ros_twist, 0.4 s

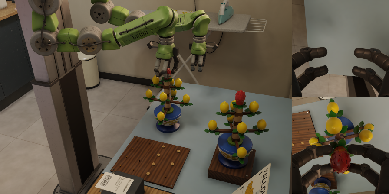R 469 -2 268, 0 1 -100, 15 99 0, 23, tips 18 -20 131, 18 20 130, -18 20 130, -18 -19 131. L 532 287 170, 0 0 -100, 8 -100 0, 42, tips 18 29 131, 18 -29 131, -18 -29 131, -18 29 131. Base. Camera 887 -1132 899, -36 77 -52, 92 39 -5

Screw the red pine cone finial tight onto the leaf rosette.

right_twist: {linear: {x: -0.001, y: 0.000, z: 0.000}, angular: {x: 0.00, y: 0.00, z: 2.02}}
right_gripper: {position: 0.023}
right_thumb: {thumb_x: 0.000, thumb_y: 0.000, thumb_z: 0.000}
right_index: {index_x: 0.000, index_y: 0.000, index_z: 0.000}
right_middle: {middle_x: 0.000, middle_y: 0.000, middle_z: 0.000}
right_ring: {ring_x: 0.000, ring_y: 0.000, ring_z: 0.000}
left_twist: {linear: {x: 0.000, y: 0.000, z: 0.000}, angular: {x: 0.00, y: 0.00, z: 0.00}}
left_gripper: {position: 0.042}
left_thumb: {thumb_x: 0.000, thumb_y: 0.000, thumb_z: 0.000}
left_index: {index_x: 0.000, index_y: 0.000, index_z: 0.000}
left_middle: {middle_x: 0.000, middle_y: 0.000, middle_z: 0.000}
left_ring: {ring_x: 0.000, ring_y: 0.000, ring_z: 0.000}
cmd_vel: {linear: {x: 0.000, y: 0.000}, angular: {z: 0.000}}
